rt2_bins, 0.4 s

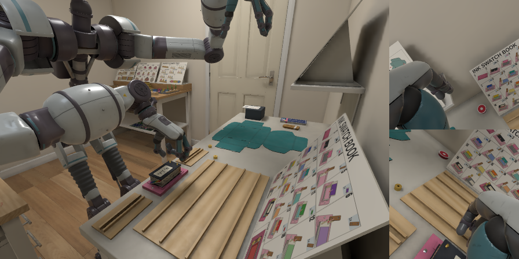R 510 -2 77, -2 1 -100, 99 17 -2, 34, tips 22 20 140, 23 96 142, 9 54 91. L 660 240 495, 0 0 -100, -100 0 0, 119, tips 22 14 152, 30 -130 154, 6 -130 154. Base. Camera 906 -455 412, -51 78 -36, 84 54 -2

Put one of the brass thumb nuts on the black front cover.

0 136 147 132 127 128 182 208 130 136 122 130 120 123 128 128 128 128 128 128 128 128 128 0 128 128 128 128 128 128 128 128 128 128 128 128
